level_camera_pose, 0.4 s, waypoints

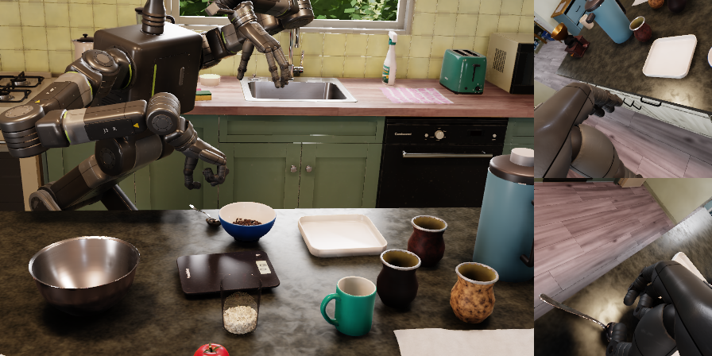R -119 571 1366, 0 100 0, 88 0 48, 13, tips 17 28 107, 17 67 108, 7 44 74, -10 41 64, -21 39 59. L -5 359 1586, 0 100 0, -84 0 55, 96, tips 15 12 123, 21 -106 124, 4 -106 125, -13 -107 122, -28 -104 102. Camera 650, 1 37 93, 100 -4 0
R470643591500600500588500548013t500500500i500500500m500500500r500500500l500500500 L499590646500600500416500555096t500500500i500500500m500500500r500500500l500500500

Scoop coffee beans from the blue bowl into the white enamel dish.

R468656596500600500586500551013m500500501r500500502
